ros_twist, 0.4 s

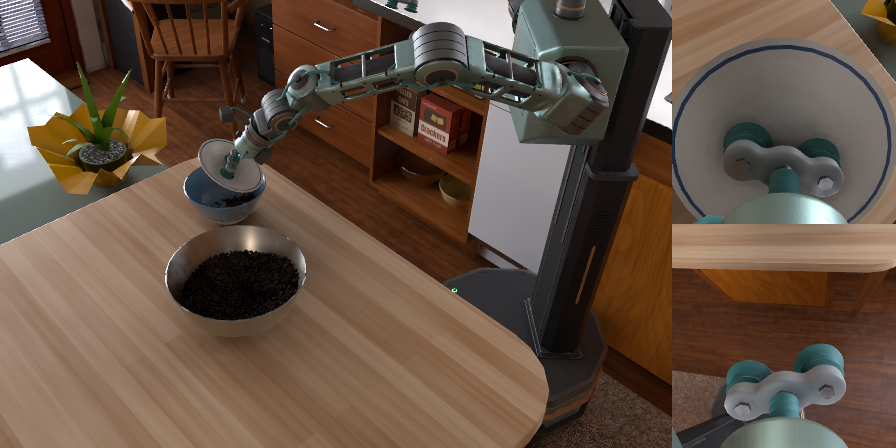R 424 -36 357, 24 55 -80, 90 -43 -3, 40. L 787 295 138, 63 -6 -77, -5 -100 3, 0. Camera 526 1561 1039, 2 -77 -64, -100 -3 1

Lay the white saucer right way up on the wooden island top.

right_twist: {linear: {x: 0.000, y: 0.004, z: 0.000}, angular: {x: 0.00, y: 0.00, z: 0.00}}
right_gripper: {position: 0.040}
left_twist: {linear: {x: -0.192, y: 0.089, z: -0.063}, angular: {x: 0.03, y: 0.71, z: 0.11}}
left_gripper: {position: 0.000}
